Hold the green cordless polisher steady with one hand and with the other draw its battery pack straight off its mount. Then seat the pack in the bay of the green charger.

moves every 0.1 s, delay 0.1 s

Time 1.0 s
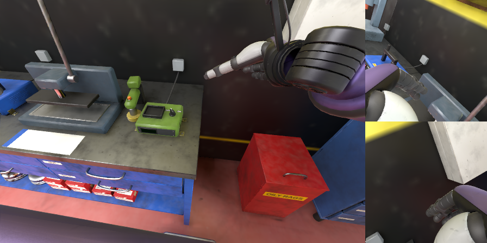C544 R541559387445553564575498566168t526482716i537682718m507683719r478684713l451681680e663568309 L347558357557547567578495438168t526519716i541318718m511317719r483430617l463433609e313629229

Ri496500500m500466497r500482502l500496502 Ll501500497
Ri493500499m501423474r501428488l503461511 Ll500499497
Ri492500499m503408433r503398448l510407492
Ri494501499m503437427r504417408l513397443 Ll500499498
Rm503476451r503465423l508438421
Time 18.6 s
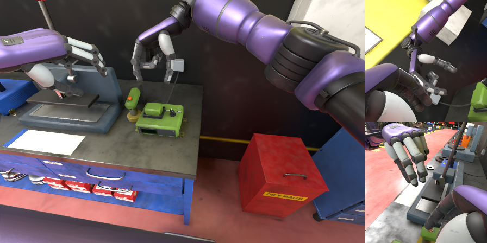C544 R467579403494589456401499513061t526521717i526642719m511576630r483571616l463568605e567534334 L412569379522582552428550452090t526476718i541360719m511359720r483430616l463432604e289577252

hold
hold
hold
hold
hold
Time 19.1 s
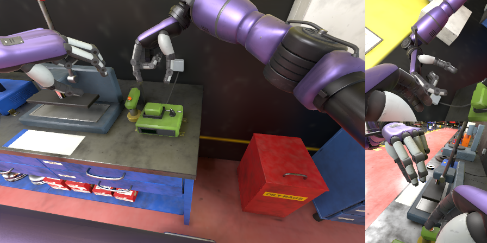C544 R467579403494589456401500512061t526521717i526642719m511576630r483571616l463568605e566534334 L412569379522582552428550452090t526476718i541360719m511359720r483430616l463432604e289577252

hold
hold
hold
hold
hold
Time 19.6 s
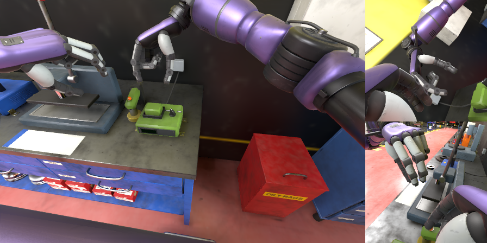C544 R467579403494589456401500512061t526521717i526642719m511576630r483571616l463568605e566534334 L412569379522582552428550452090t526476718i541360719m511359720r483430616l463432604e289577252

done
